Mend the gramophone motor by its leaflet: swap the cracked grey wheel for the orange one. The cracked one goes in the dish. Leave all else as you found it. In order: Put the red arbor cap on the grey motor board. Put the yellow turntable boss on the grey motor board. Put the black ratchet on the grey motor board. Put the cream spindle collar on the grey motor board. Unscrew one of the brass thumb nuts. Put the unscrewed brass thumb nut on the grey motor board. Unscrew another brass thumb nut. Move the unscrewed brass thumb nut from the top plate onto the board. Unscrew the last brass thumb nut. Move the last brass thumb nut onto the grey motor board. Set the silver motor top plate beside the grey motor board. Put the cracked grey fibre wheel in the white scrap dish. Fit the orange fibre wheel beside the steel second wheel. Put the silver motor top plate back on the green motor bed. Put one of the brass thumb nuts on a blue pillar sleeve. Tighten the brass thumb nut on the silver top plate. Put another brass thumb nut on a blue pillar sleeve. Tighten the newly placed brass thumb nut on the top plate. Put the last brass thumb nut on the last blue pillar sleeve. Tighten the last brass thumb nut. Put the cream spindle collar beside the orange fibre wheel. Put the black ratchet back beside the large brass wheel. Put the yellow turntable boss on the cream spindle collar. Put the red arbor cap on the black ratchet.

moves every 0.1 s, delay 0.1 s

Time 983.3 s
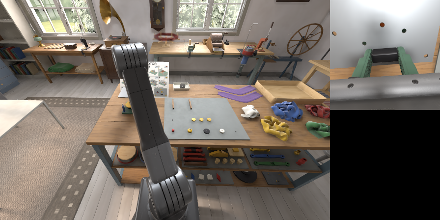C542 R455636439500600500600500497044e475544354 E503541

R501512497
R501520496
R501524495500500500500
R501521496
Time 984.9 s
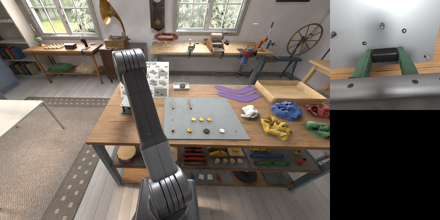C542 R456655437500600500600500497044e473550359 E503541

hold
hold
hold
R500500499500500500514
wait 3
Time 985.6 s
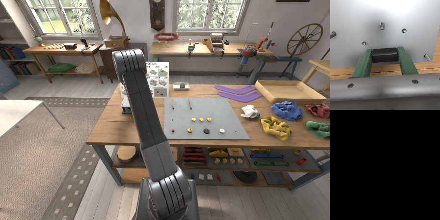C542 R455656437500600500600500497045e473550359 E503541

hold
hold
R501497499
R501491499
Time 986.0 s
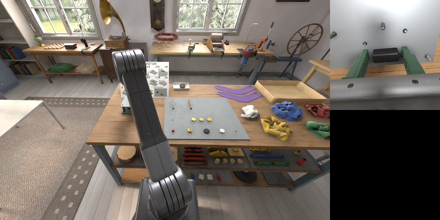C542 R455656437500600500600500497058e473550359 E503541

R503483499
R510475497
R520471495
R535477492
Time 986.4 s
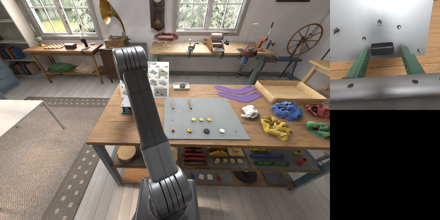C542 R459647437500600500600500497058e476545356 E503541

R549488489500500500486
R555495488
R556498488
R556499488
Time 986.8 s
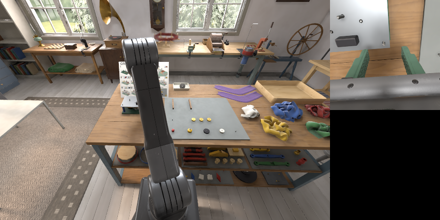C542 R481644432500600500600500497056e487539352 E503541

R556499487
R555499487
R555499488
R555500488
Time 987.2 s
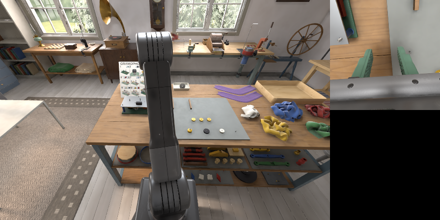C542 R505644427500600500600500497044e498535349 E503541

R555499488
R555499487
R555499487
R555499488
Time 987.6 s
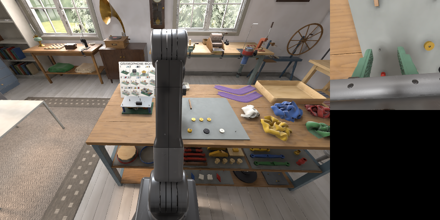C542 R528644422500600500600500497044e508533347 E503541

R555499488
R555499488
R555499488
R554500488
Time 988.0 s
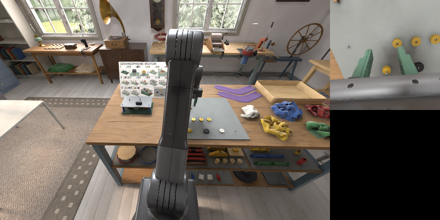C542 R552643417500600500600500497044e519534347 E503541

R554501488
R553506488
R549514488
R538527491
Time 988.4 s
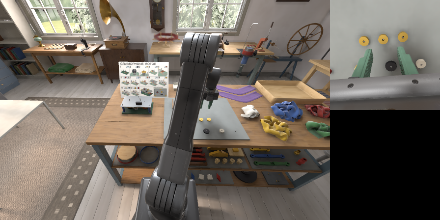C542 R574647412500600500600500497044e531537348 E503541

R525537494
R512533497
R503522498
R499509499
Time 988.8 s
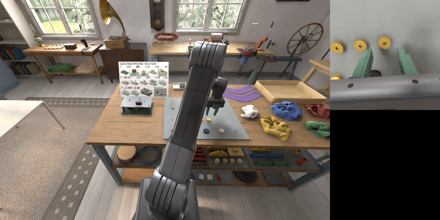C542 R581660411500600500600500497044e537544353 E503541

hold
R499499499500500500500
hold
R499500499
R499504500
R499510500
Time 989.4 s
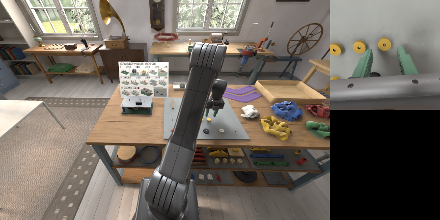C542 R581661411500600500600500497044e537545354 E503541

R499518500
R499522499
R499519499
R499512499
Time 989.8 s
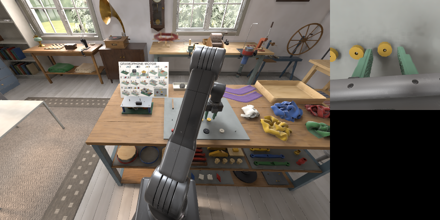C542 R581669411500600499600500497044e538549358 E503541

R499505499
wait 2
R499499499500500500460
R499499500500500500460
R499499500500500500460
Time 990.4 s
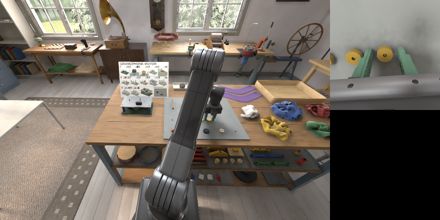C542 R581671411500600499600500497044e539549358 E503541

hold
R500499499501500500467
hold
hold
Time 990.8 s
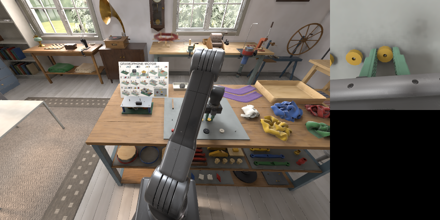C542 R581671411500600500600500497026e539549358 E503541

R499499499
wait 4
R499492499
R499485499
R497476500
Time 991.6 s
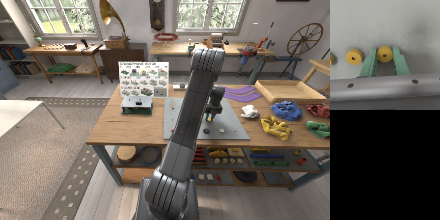C542 R581670411500600500600500497026e538548357 E503541

R493470502
R482464506
R469463511
R459468515
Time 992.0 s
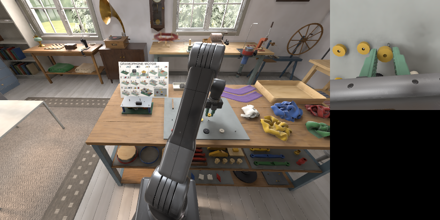C542 R576657413500600500600500497026e532541352 E503541

R454475517
R451481517
R452484516500497500500
R457489515500480500500
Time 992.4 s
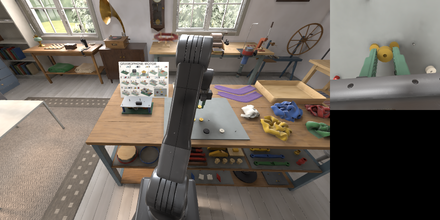C542 R557647420500600500600500497026e521537351 E503541

R463491513500462500500
R465493512500454501500
R464493513500453501500
R462494514500454500500
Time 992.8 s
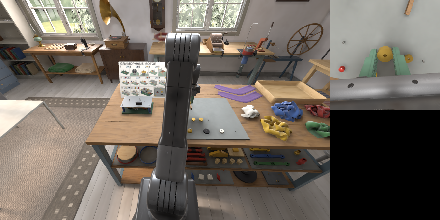C542 R541643427500600500587500550026e513537352 E503541

R460495514500454500500
R458495515500454500500
R456495515500455500500
R454496516501455500500
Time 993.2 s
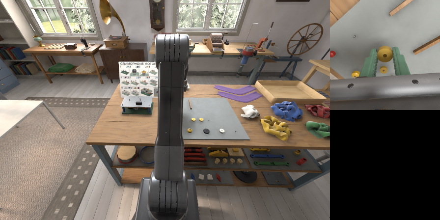C542 R523641433500600499536500593026e505538354 E503541

R453497517500455501500
R451497518500455501500
R449497519500456501500
R448497519501457500500
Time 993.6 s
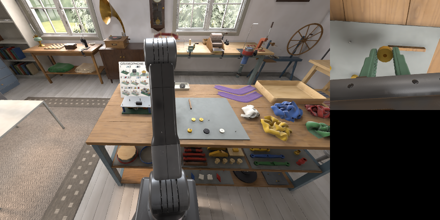C542 R503640441500600499470501595026e495543358 E503541

R448498519501458500500
R448498518500460501500
R449499518500461501500
R449499519500462501500
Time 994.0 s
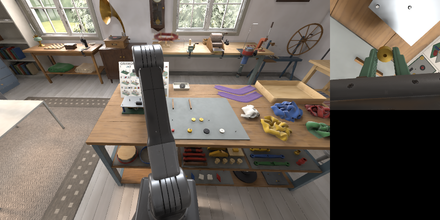C542 R480640449500600499421501561026e484550363 E503541

R449499519501463500500
R451499518501464500500
R455499516500467501500
R466500512500476501500
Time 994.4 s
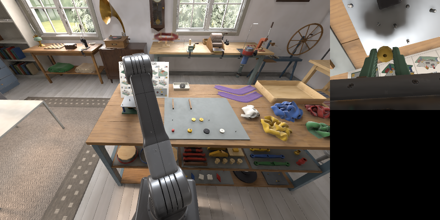C542 R459639458501600500401501511026e473562369 E503541

R479500507500485501500
R491498502501492500500
R498498500
hold
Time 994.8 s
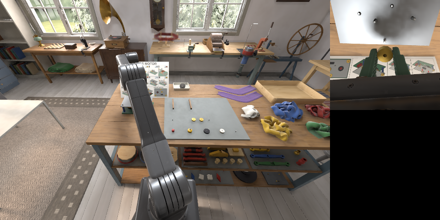C542 R451640461500600500400501490026e470566371 E503541

hold
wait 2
R502499499
R503499499
hold
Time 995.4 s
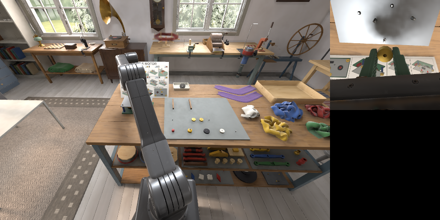C542 R451640461501600500400501490026e470566371 E503541

hold
hold
R501505499
R501513499
R501522499
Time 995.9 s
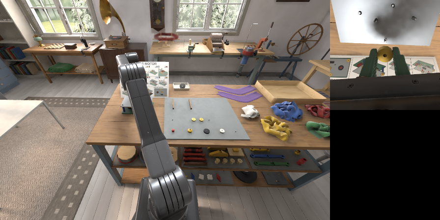C542 R451642461500600500400501490026e470567371 E503541

R501525499
R501520499
R501512499
R501508499
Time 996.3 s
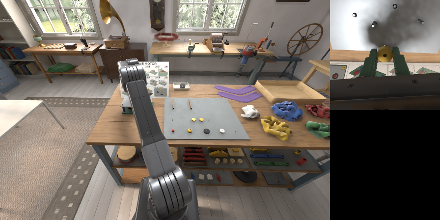C542 R451651461501600500400501490026e470569372 E503541

R501507499
R501504499
hold
hold
